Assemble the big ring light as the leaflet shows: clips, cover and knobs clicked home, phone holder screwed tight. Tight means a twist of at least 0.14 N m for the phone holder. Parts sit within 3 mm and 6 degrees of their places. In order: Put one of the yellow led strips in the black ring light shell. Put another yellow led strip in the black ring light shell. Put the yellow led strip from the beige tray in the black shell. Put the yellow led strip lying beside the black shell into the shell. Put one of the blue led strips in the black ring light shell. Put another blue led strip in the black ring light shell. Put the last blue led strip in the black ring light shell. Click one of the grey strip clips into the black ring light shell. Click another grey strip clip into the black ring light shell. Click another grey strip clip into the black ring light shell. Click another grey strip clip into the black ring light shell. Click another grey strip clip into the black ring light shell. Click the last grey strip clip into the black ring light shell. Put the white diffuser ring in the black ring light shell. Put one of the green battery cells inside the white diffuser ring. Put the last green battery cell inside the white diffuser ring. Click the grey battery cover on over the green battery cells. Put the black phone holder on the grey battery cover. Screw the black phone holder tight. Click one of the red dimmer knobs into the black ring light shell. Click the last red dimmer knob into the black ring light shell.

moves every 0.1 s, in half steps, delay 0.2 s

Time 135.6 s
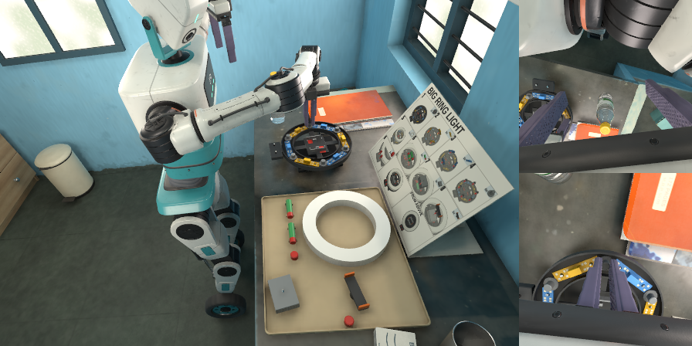C545 R526682486500600500600500510012e503602416 L457616509500600500459500591128e451580577

R502498499500500500515
R502498499500500500506
hold
hold
R500498500
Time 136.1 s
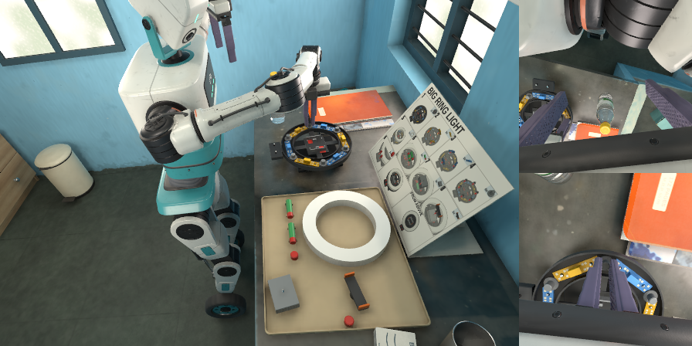C545 R526682486499600500600501510012e503603416 L457616509500600500459500591128e451580577

hold
hold
hold
R500488500
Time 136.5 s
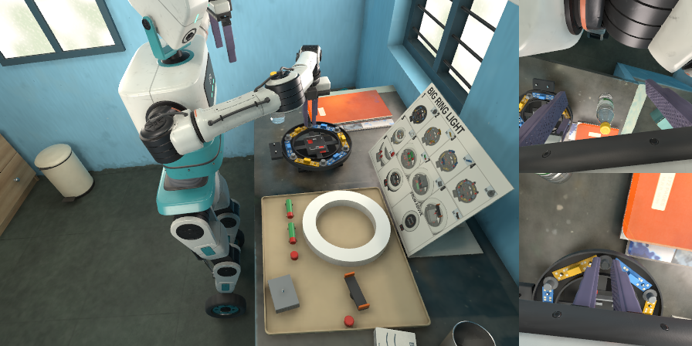C545 R526682486500600500600500510018e503602415 L457616509500600500459500591128e451580577

R499476498
R498466494
R497462482500502500503
R496470449500510500500
